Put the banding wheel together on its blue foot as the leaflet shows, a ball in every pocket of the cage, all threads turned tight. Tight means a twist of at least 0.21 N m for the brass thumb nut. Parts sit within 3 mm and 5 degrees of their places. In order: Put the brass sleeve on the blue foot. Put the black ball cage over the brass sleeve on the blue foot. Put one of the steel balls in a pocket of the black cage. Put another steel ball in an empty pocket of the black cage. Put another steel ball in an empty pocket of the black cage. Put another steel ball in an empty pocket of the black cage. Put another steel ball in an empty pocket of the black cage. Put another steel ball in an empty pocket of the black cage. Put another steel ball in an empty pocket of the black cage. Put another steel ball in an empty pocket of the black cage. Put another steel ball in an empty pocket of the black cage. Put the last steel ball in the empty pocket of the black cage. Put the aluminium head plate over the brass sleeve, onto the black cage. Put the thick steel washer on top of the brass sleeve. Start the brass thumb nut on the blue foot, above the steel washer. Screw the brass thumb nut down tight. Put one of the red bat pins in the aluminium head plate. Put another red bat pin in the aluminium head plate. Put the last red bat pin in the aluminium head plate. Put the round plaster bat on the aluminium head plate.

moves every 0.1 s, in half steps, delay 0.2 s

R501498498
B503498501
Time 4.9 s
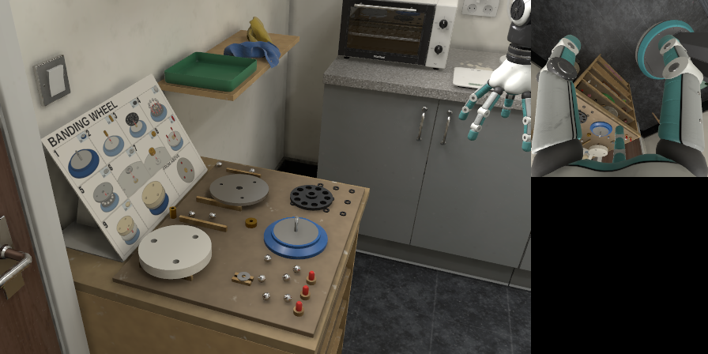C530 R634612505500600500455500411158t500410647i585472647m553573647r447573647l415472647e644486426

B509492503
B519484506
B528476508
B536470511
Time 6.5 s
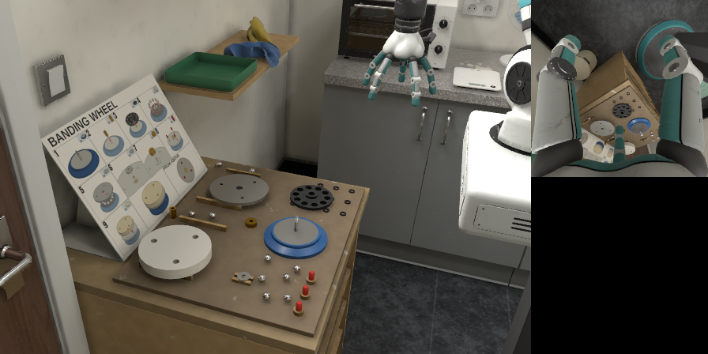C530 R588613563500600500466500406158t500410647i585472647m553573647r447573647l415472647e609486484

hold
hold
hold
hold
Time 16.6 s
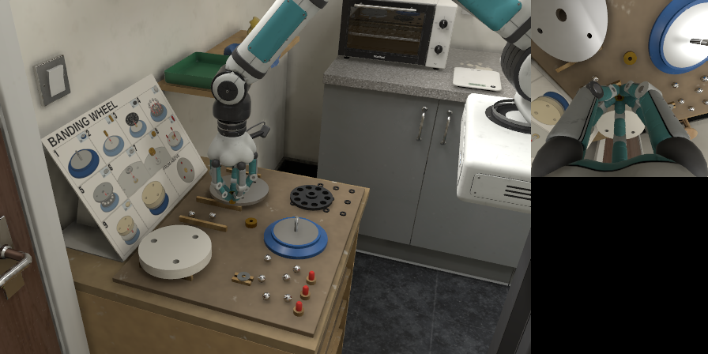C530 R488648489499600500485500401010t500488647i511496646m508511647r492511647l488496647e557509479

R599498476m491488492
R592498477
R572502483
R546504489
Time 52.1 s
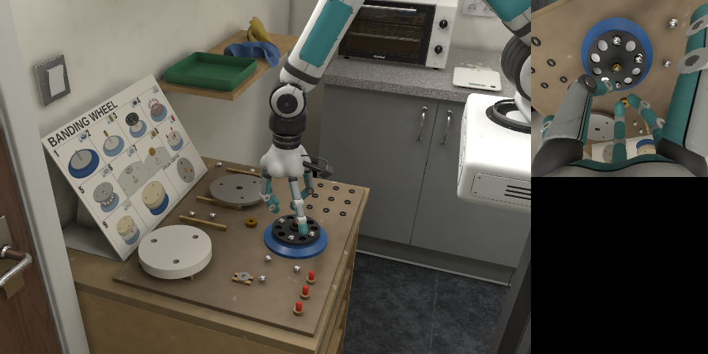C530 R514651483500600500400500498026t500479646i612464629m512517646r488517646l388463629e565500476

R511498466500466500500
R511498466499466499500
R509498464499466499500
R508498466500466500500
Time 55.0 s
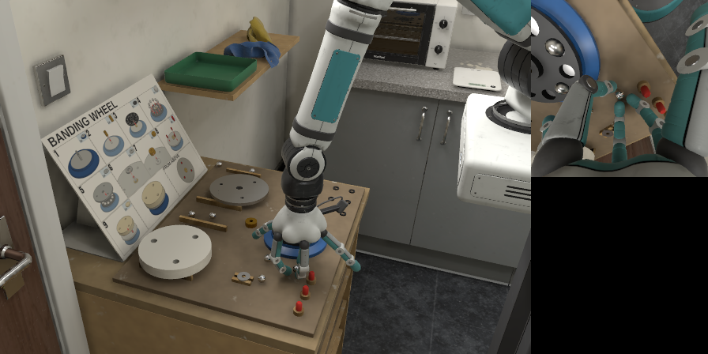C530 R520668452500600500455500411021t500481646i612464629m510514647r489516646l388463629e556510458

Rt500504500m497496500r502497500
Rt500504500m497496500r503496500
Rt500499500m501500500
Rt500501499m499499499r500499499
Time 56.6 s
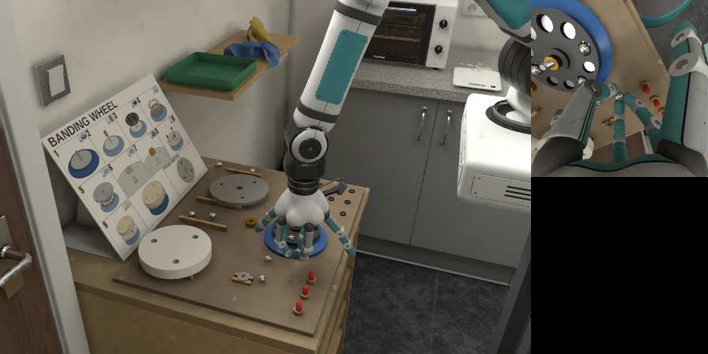C530 R522658459500600500469500405012t500485646i600468639m507511647r491512646l399467639e563502463

R512502554501478501500l500500499
R509514531501488501500t500501500m499499500r500499500l501501501
R504518510t500499500m500501500r499500500
R501512501r499501500
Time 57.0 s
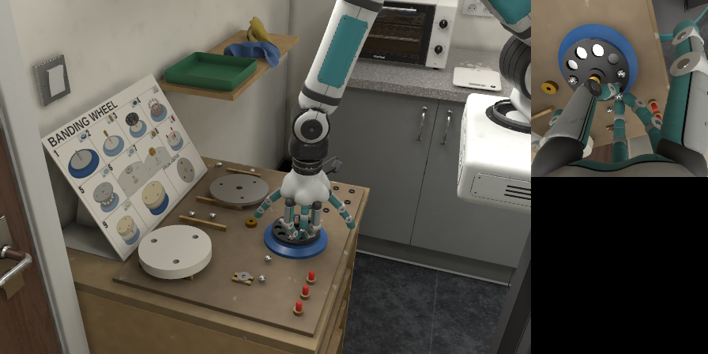C530 R524658470500600500484500401012t500485646i600467639m508511647r491512646l400467639e564501469

Rt500499500
R504498501500500500500t500499500m501501500r499501500
Rt500497500i503499498m503504500r498503500l498499498
Ri507498495m504504500l493497494
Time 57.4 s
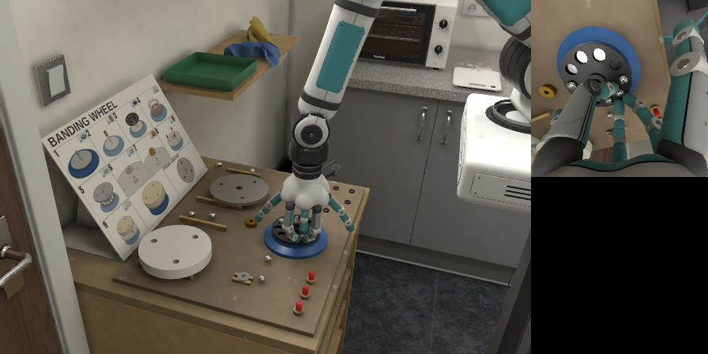C530 R524660470500600500485500401015t500484647i600467639m508511647r490513646l400468639e562503470

Rt500498500i509497493r499502500l491497492
Ri508497494l491497493
Ri506498495
R501496501l497499497
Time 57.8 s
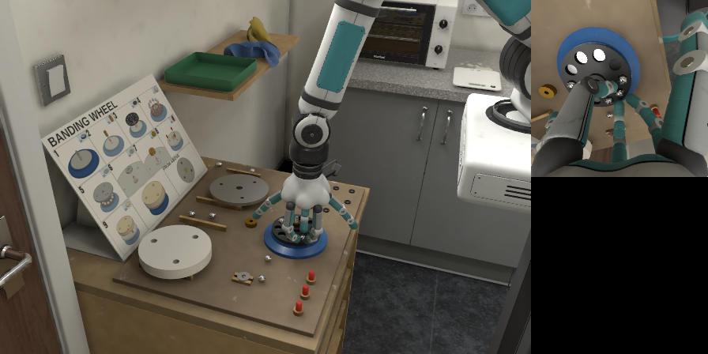C530 R524660470500600500485500401022t500481647i608465633m511515647r488516646l393465633e562503470

R501484501l499500499
R499472496500496500500i502499498l499500499
R480468475500486500500i503499497
R457470453500476500500t500498500m501502500r499501500l496499496
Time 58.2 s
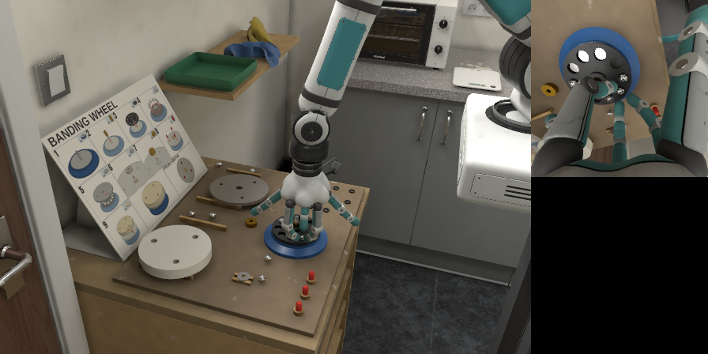C530 R524658470500600500485500401023t500481647i610464632m512516647r488516646l390464632e563502470

R442484436500470500500r499502500
R435496426500468500500t500498500l497499497
R434502425500468500500l497499497
R439508433499470501500
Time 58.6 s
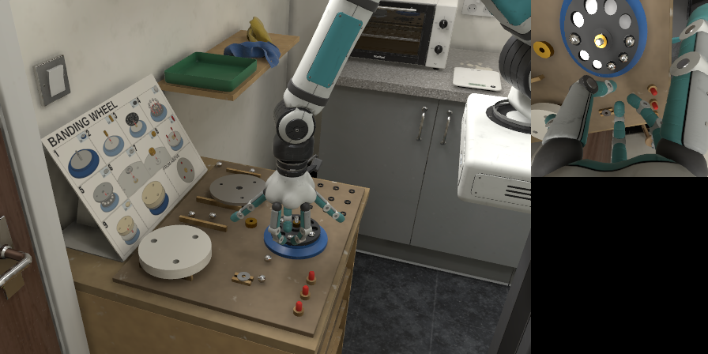C530 R514654459500600500504500400026t500479647i611464631m512517647r488517646l389464631e564501464

R458518454499476501500
R478524473499484501500
R493516490499492501500
hold
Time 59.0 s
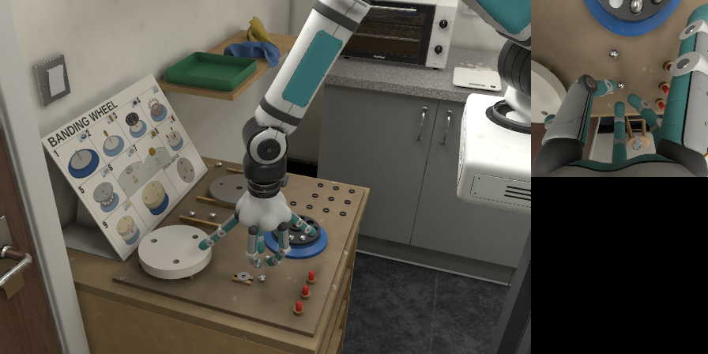C530 R502657446500600501524501403027t500479647i611464631m513517647r487518646l389464631e558508456

hold
R503498500500500500500
hold
R501498501
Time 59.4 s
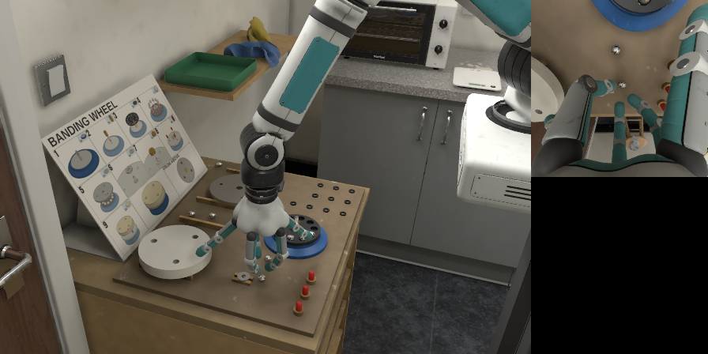C530 R501658445500600500526500404027t500479647i611464631m513517647r487518646l389464631e557510456

hold
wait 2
R503496503
hold
hold
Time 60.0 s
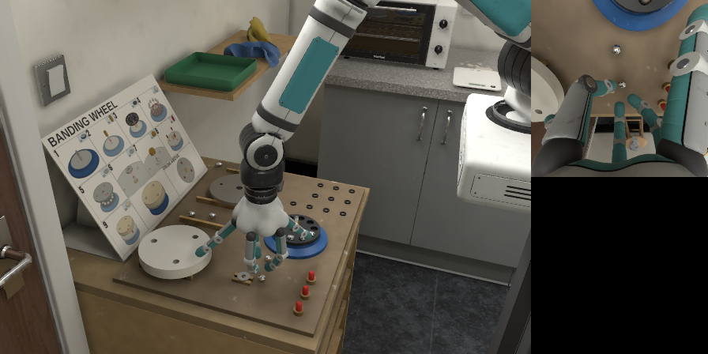C530 R501658445500600500526500404027t500479647i611464631m513517647r487518646l389464631e556510456

hold
R508512497507500507500
R513526493512500514500
R513534493509500511500
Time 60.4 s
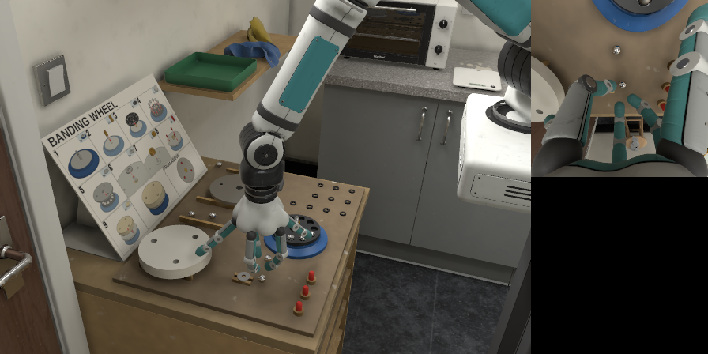C530 R501659445498600502526503404027t500479647i611464631m513517647r487518646l389464631e557510455

R507536496t500502500m499499500r501499500l499499499
R503530500t500505500m497496500r503496500
R503520503t500505500
Rt500505500m497496500r503496500l499500499
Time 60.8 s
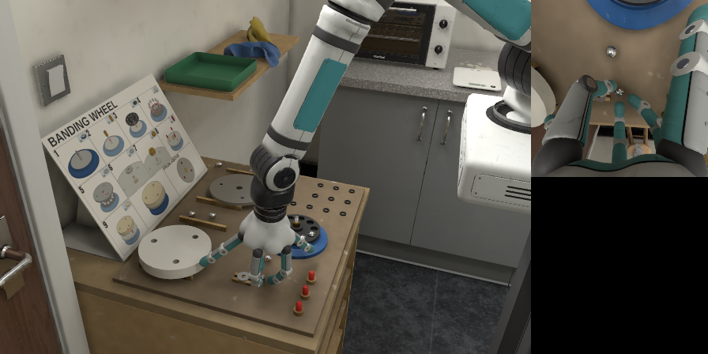C530 R503666444493600506526508404025t500480647i611464631m512517647r488517646l388464630e555514452

Rt500505500m497496500r503496500
R501500501t500505500m498496500r503496500
Rt500501500m497496500r500499500
Rt500503498i501500499m499499499r501498499
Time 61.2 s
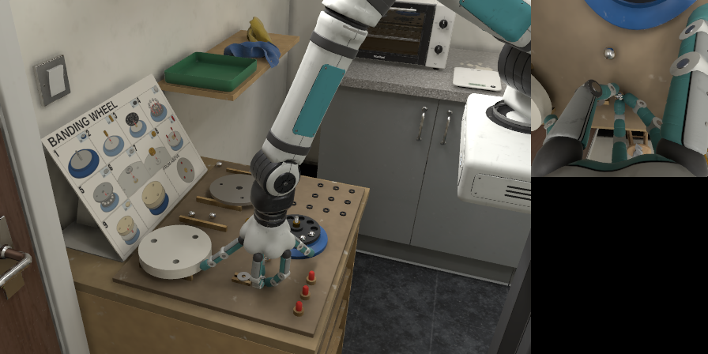C530 R503668444493600506526508404013t500486648i611464631m508511647r491513647l389464631e554515451

Rt500506496i499501501m498498497r502496497l501500501
Ri497501503m499498498l503501503
Ri496501503m498498498l504502504
Ri497501503l504502504
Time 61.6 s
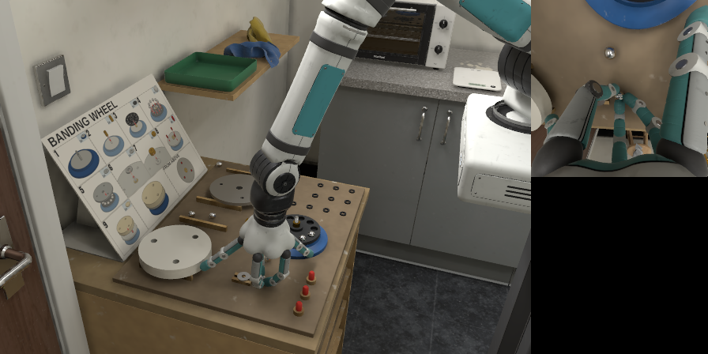C530 R503668444493600506526508404012t500486647i609465633m508511646r491512646l390464632e554515451

Rl504501503
R503498503t500504498i496501503
R503484503
R503468503l503501502
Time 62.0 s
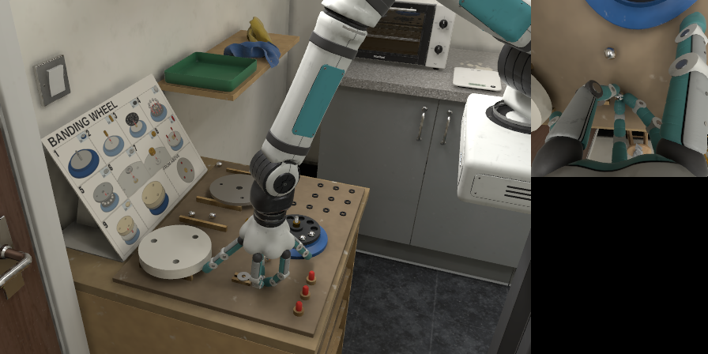C530 R503668444493600506526508404012t500487646i606466636m508511646r491512646l395466636e553515451

R509446511
R517432525499500499500i498501501l503501502
R533436549497500497500l503501502
R545450566497500497500
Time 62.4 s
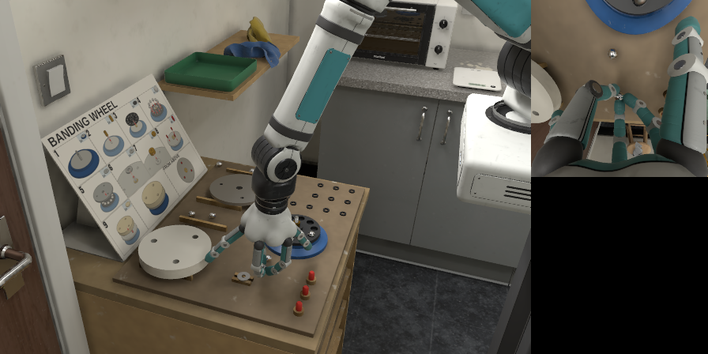C530 R504658447494600506526507404012t500487647i602467638m508511646r491512646l398467638e559507454

R551466577497500497500i497501502l503501502
R554478583496500496500
R555488584497500494500
R555496584499500496500
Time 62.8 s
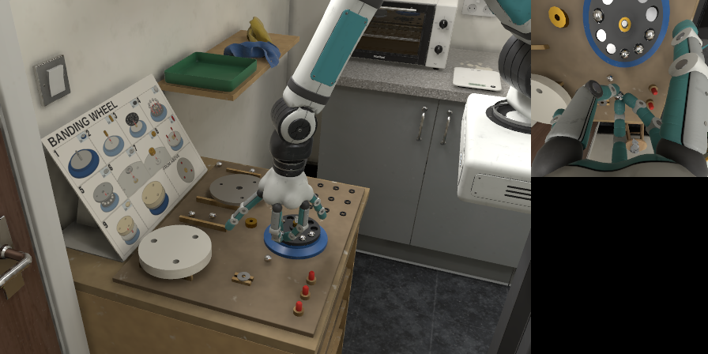C530 R513650460495600503526505404012t500487647i599468640m508511646r491512646l401468640e565500462

R555504581499500496500
R552516578499500496500
R541534562497500497500
R526546539t500503498m499498499r502497499
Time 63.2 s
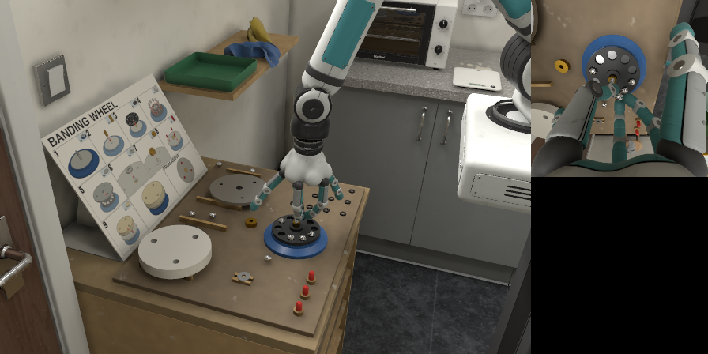C530 R525650478499600501526501404012t500487647i598468641m508511646r491512646l402468640e570496472

R514542517t500501500m500499500r501499500
R507528504t500499500m500501500r500500499
R503514500m500501500r500501500
Rm500501500r499501500
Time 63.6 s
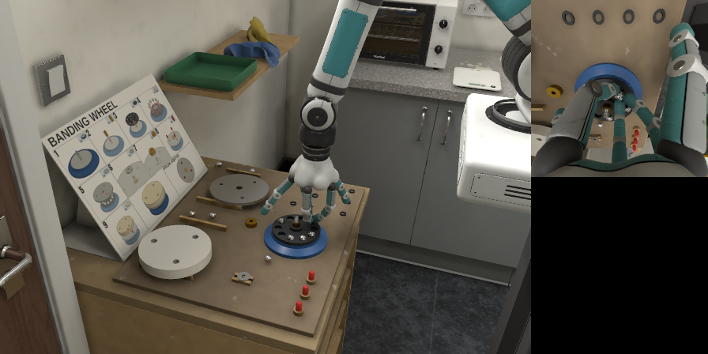C530 R530659485500600500526500404013t500486647i598468641m508512646r491513647l402468640e565501479

Rt500499500m501501500r499501500
Rt500497500m502503500r498502500
Rt500496500i506498496l495498496
Ri507498495l493498495
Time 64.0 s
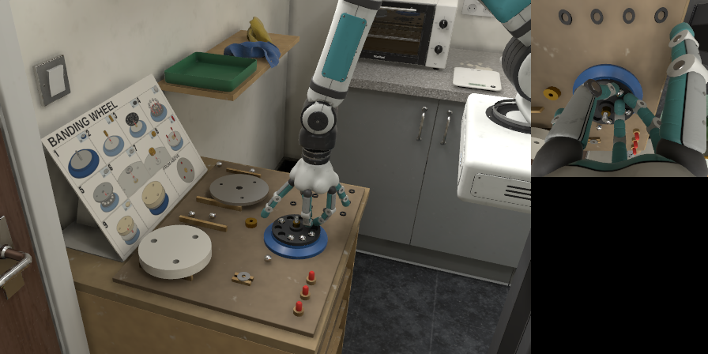C530 R530661485500600500527500404017t500484647i598468641m509513646r490514647l402468640e564502479

Rt500498500i509497493m501501500l491497494
Ri508497493l492497494
Ri507498494l494498495
R501496501i505498496l496499496
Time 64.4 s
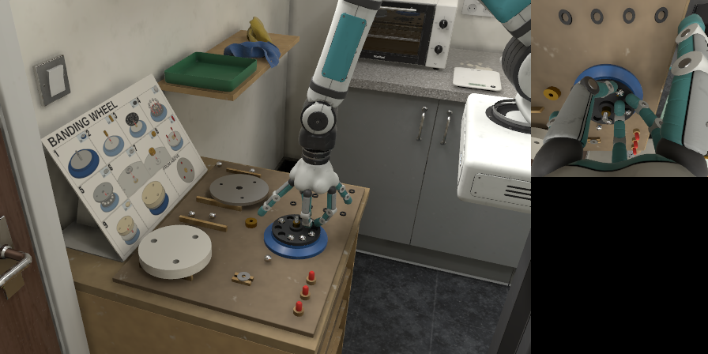C530 R530661485500600500526500404022t500481647i606466635m511515646r489516647l393465635e564502479

R501484501l497499497
R501470499i502499499
R494456492501506499500
R481448479503514500500
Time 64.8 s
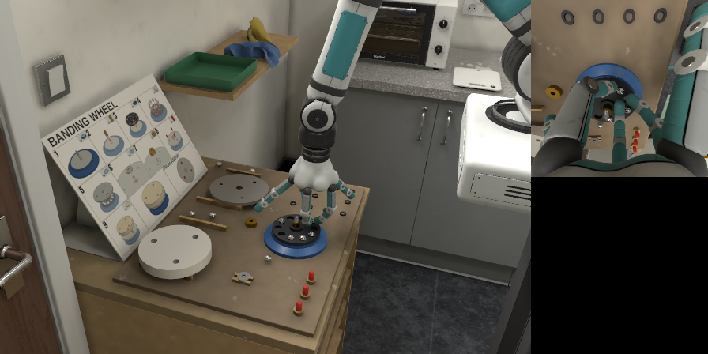C530 R529659485500600500526500404022t500481647i612463630m511515646r489516647l388464630e565501479

R458462457504522501500i501500499
R440484439506528500500
R428496430506532500500
R428502430504532501500
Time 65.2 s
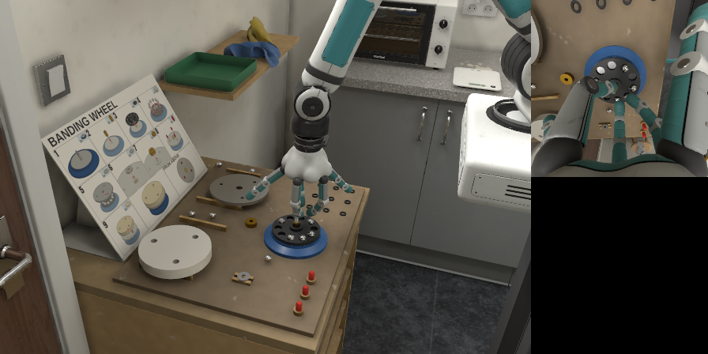C530 R523650478500600503514503401022t500481647i611464631m511515646r489516647l388463630e569496474

R437514436504530501500
R448526447504528501500
R471534469503518500500
R491534492
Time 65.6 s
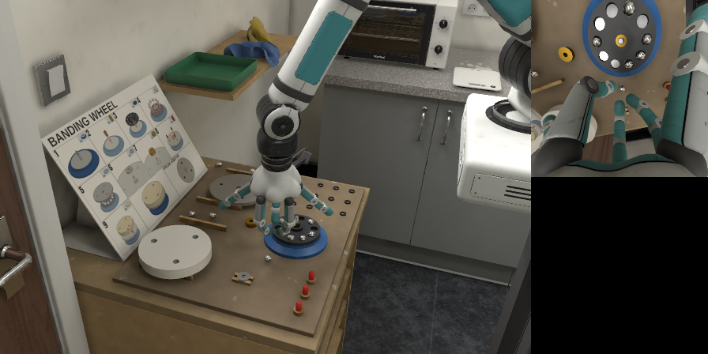C530 R507652464501600507491508401022t500481647i611464631m511515646r489516647l388463630e562502465

R503520503
hold
hold
hold
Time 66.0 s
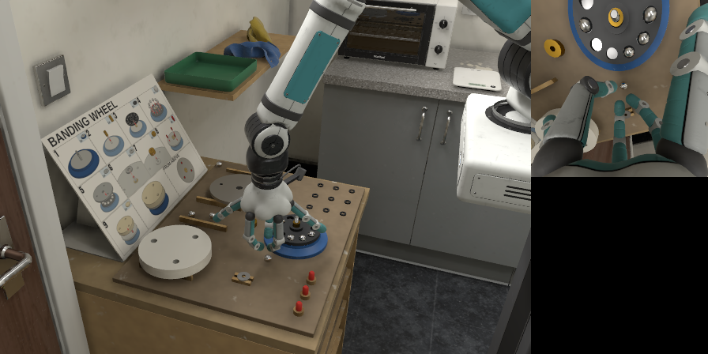C530 R505658461502600508485508401022t500481647i611464631m511515646r489516647l388463630e557509462

R506514497492500503500
R508530494485500505500
R507536498487500502500
R503532500t500502500m500499501r501498500
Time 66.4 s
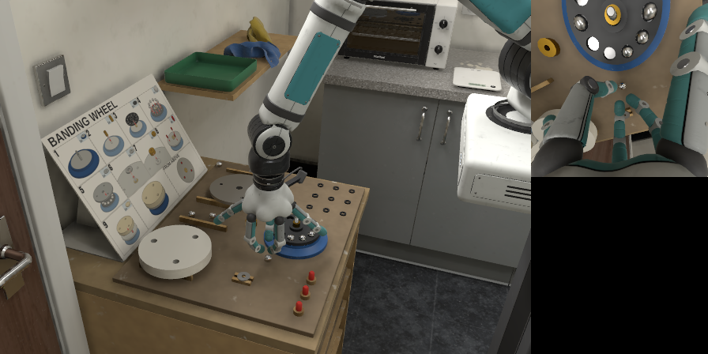C530 R505661460500600504485504401022t500481647i611464631m511515646r489516647l388463630e557509462

R503526500t500505500m498497501r503496500
R503518500t500505500m497496500r503496500
R501508501t500505500m496495500r503495500
Rt500505500m496495500r503495500
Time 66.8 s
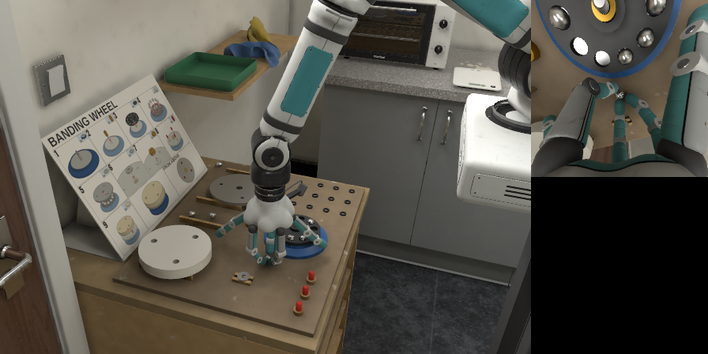C530 R506668460500600500485500401017t500484647i611464631m510514647r490513647l388463630e553514463

Rt500502499m499498499r501498499
Rt500505496i499500501m497497496r503496496l504502504
R503502503i497501503l506502505
Ri495502504m498497498r502497498l506502505
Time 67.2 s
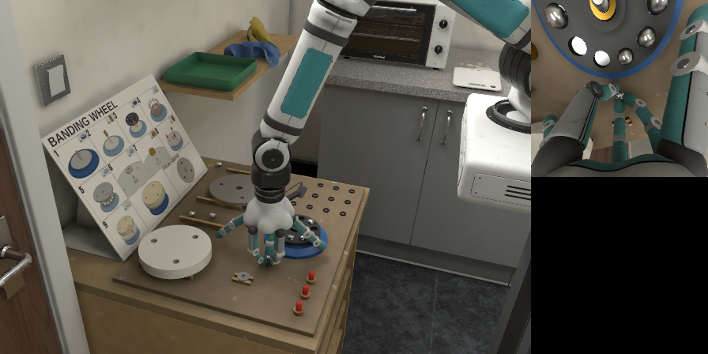C530 R506668460500600500485500401013t500485648i611464631m508512648r492511648l388463630e552515463

Rt500504498i495502504l506502505
Rl506502505
Ri495501504l506502504
Ri495502504r502497498l503501502
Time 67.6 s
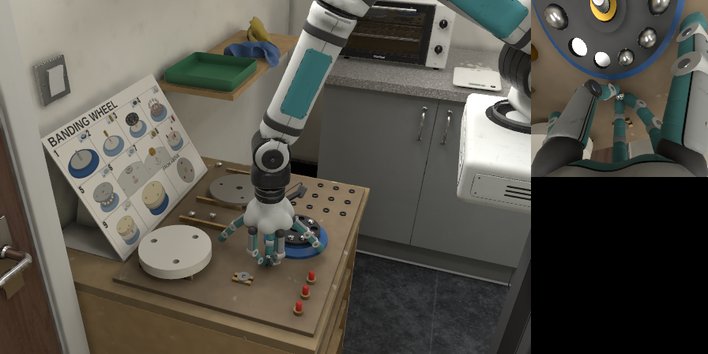C530 R506668460500600500485500401012t500486646i605466636m508512647r492512647l396466637e552515463

R503496500i496501503l502501501
R503484500i499500500l503501502
R503470503499502501500
R507458513499512501500i499500500m498497498
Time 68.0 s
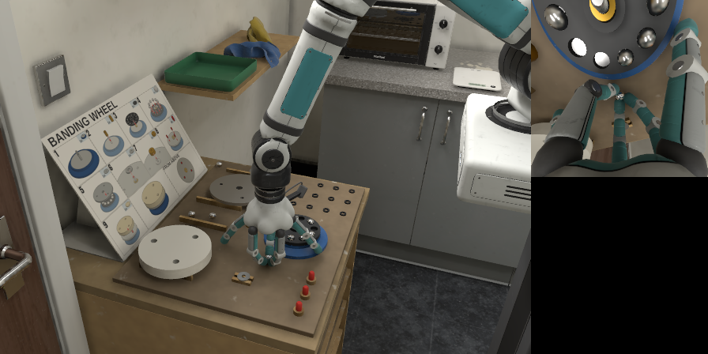C530 R506668460500600500485500401012t500486646i601467639m509512647r492512647l400468639e552515463

R515454525500524500500i497501502
R523462542500530500500
R531476555500530500500
R529490553500528500500
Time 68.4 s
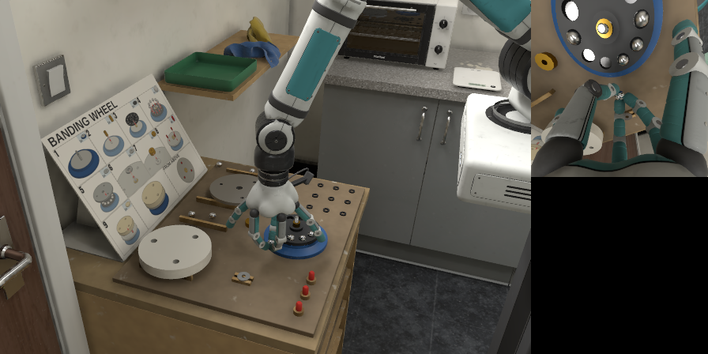C530 R507659464500600500473500404012t500486646i599468640m508512647r492512646l402468641e557508465

R523502542500522500500t500503499m498498499r502498499
R513512524500512500500t500501500m499499500r501499500
R507518507t500500499m500501500r500501500
R504512501t500499500
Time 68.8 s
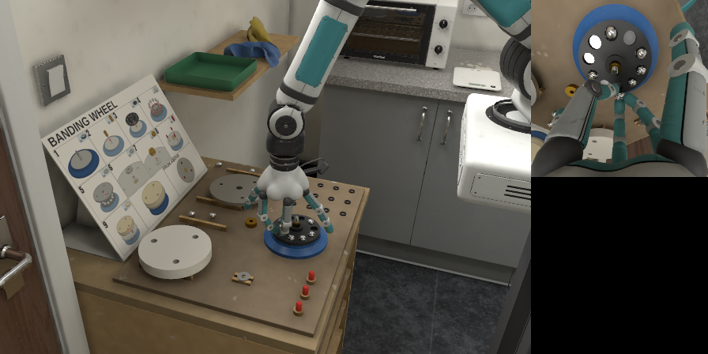C530 R513659474499600499455499410013t500485647i598468641m509512647r492512647l402468641e560505472

Rm501501499r499501499
Rt500499500
R501498501t500497500m502502500r498502500
Ri506498496m502503500r498503500l494498496
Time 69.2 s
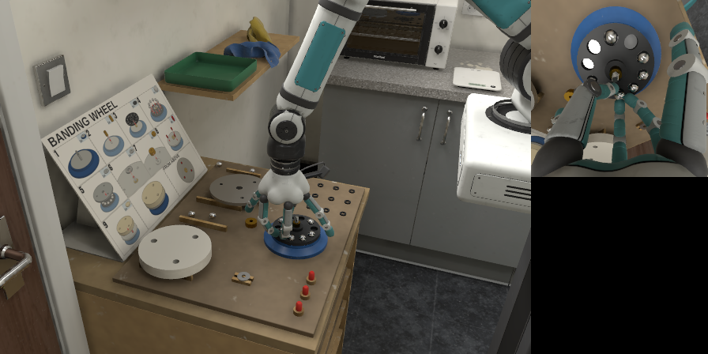C530 R513661474500600500455500411015t500484647i598468641m509513646r491513646l402468641e559506472

Rt500497500i510497493l490497493
Ri511497492l489496491
Ri508497493l491497493
Ri505498495l494498495
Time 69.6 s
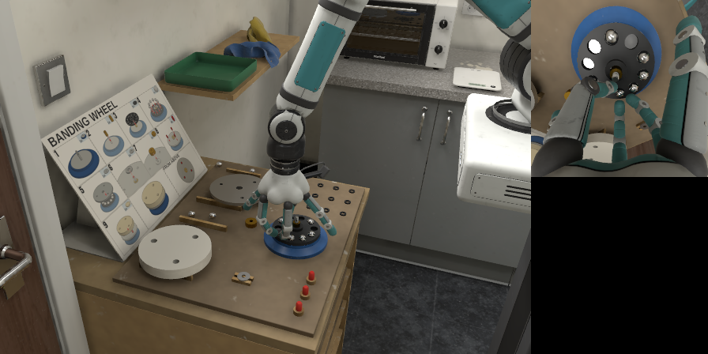C530 R513661474500600500455500410022t500481647i605466636m511515646r489515646l396466636e559506472

R501486501i503499497
R500474503i502499498l499500499
R485468513500498500500l499500499
R464468526497494500500i504499496
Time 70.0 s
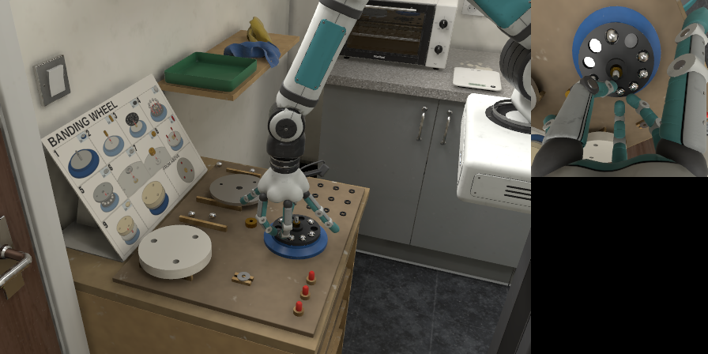C530 R513659474500600500455500410023t500480647i609464633m511516646r489516646l388464630e559506472

R441480541496490501500
R430492549496488501500
R424498552496488501500i503499498
R422498552497490503500
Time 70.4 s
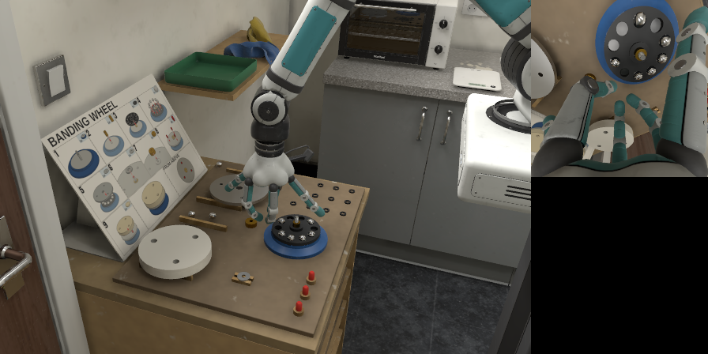C530 R503654481499600498460498408023t500480647i609464633m511516646r489516646l387464629e560505475

R423498551497490503500i503499497
R426498551497490503500
R429502551497490503500
R436508544497490503500
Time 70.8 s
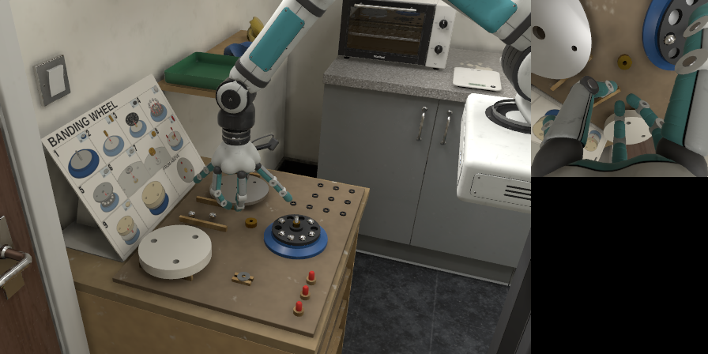C530 R485654492499600495468495405023t500480647i612464630m511516646r489516646l387464629e554514482

R457516530497492503500
R479520516499496501500
R493514507
hold
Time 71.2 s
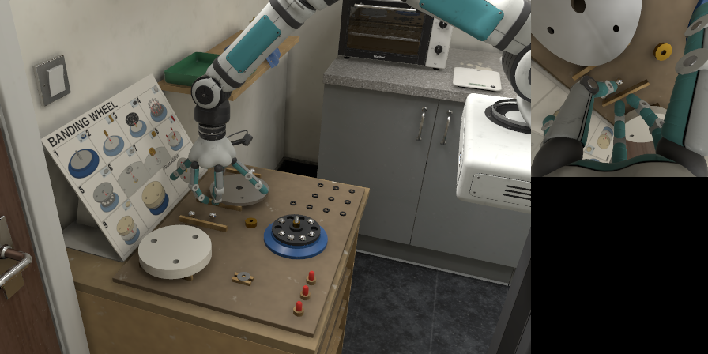C530 R473657500498600492474492404023t500480647i613463629m511516646r489516646l387464629e548524487

hold
hold
R506514497500500506500
R507530493502500510500
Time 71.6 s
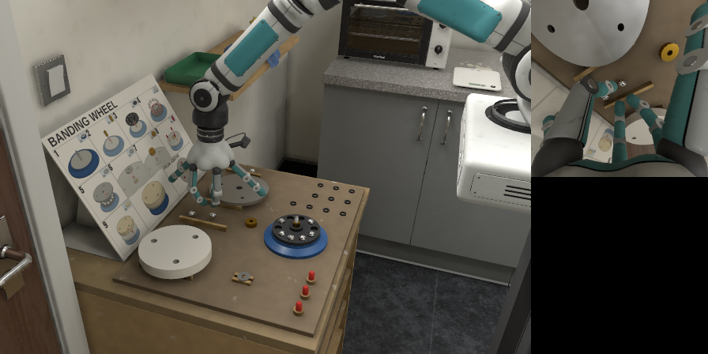C530 R472658500498600493475492404023t500480647i613463629m511516646r489516646l387464629e547527487

R507536493502500507500
R504534496t500502500m500499501r500499501
R503526500t500505500m498497501r502497501
R501516501t500505500m497496500r503496500
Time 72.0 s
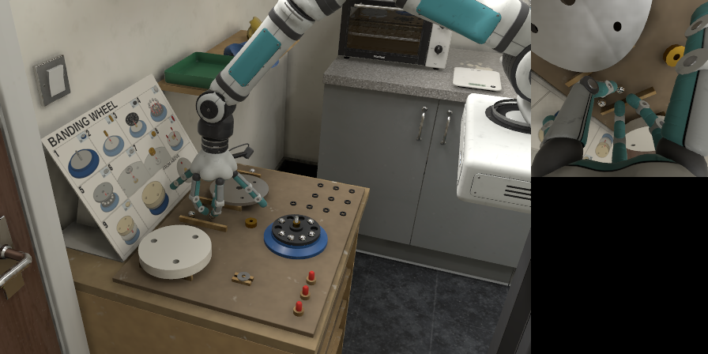C530 R473665499494600493475492404023t500481647i613463629m511516646r489516646l387464629e547528487

R503508503t500505500m496495500r504495500
Rt500505500m496495499r504495499
Rt500501500m499498499r501499499
Rt500503498i498501502m497496497r502496497l502501502
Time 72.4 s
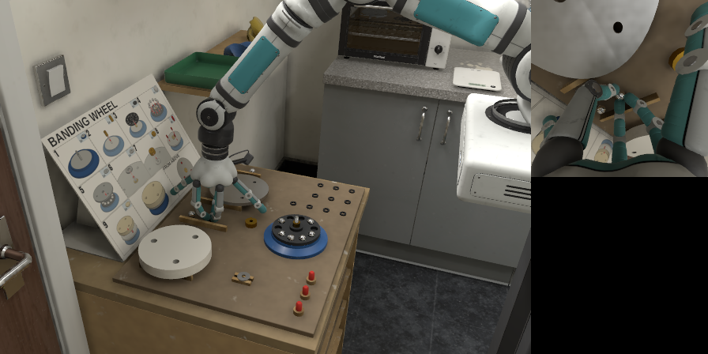C530 R473668499493600493475492404013t500487647i613463629m509513648r491512648l387464629e545531487

Rt500504497i494502505r503496497l506502505
Rm497496497
Ri494502505r503497498l506502505
Ri494502505l506502505
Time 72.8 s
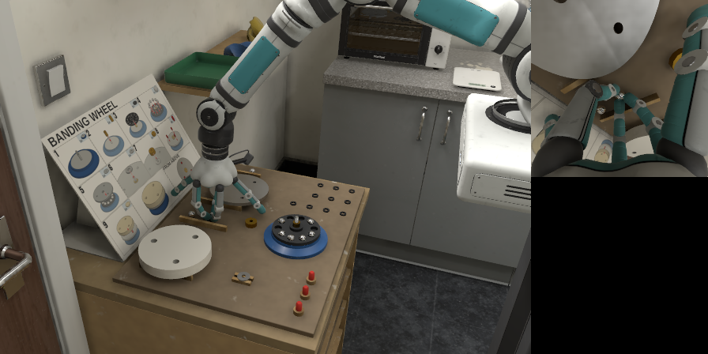C530 R473668499494600494475492404012t500487646i609465632m509512647r491511647l391465632e545531487

Ri494502505l506502505
Ri494502504l506502504
R503498500i497501502l503501502
R503484500
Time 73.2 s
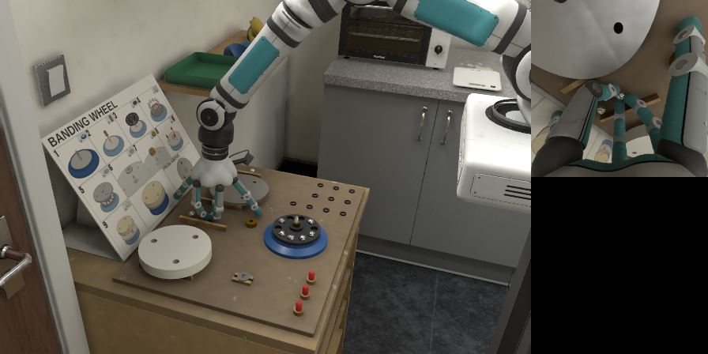C530 R473668499493600494475492404012t500487646i602467638m509512647r491512647l397467638e545531487

R504466499i498501501l503500501
R508446497500508500500
R517438494501518499500
R534448485500528497500
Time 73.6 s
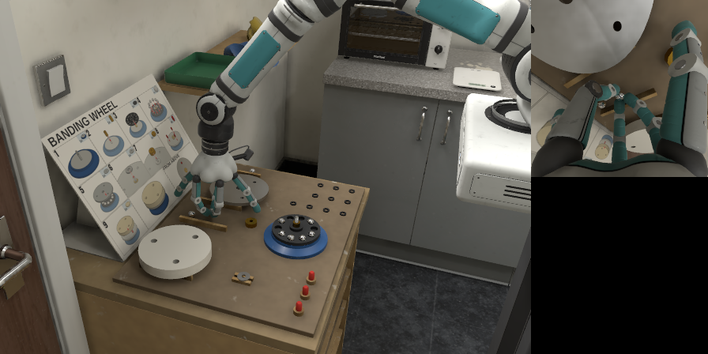C530 R473662499493600494473492404012t500487646i598468640m509512647r491512647l402468640e547526486

R551464477500534497500
R560478472501536496500
R563488472501536496500
R565496471501536496500
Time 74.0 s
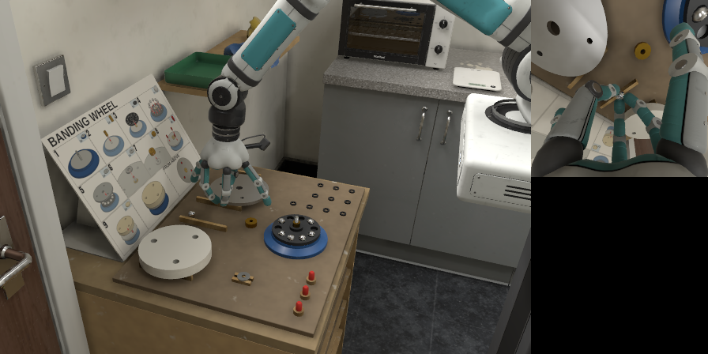C530 R481654495494600496454493412012t500487646i598468641m509512647r491512647l403468640e552517484

R563498469501536496500
R563498469500536494500
R565498471500536494500
R565498471501536496500
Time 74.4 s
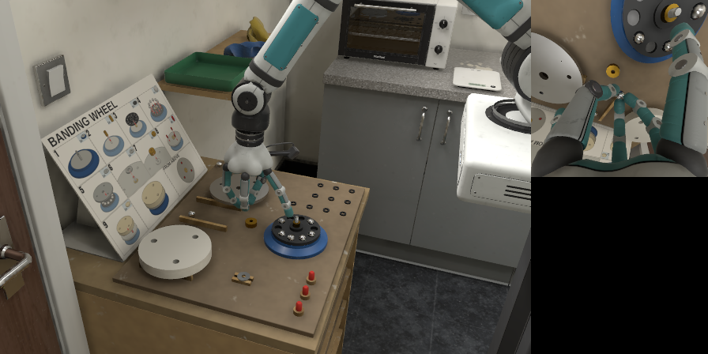C530 R495653488496600498431496428012t500487646i598468641m509512647r491512647l403468640e557509480

R560500472501534496500
R549514478500526497500
R534528485500518497500t500503498m498497498r502498498
R518534493500510497500t500501499m499499499r501499499
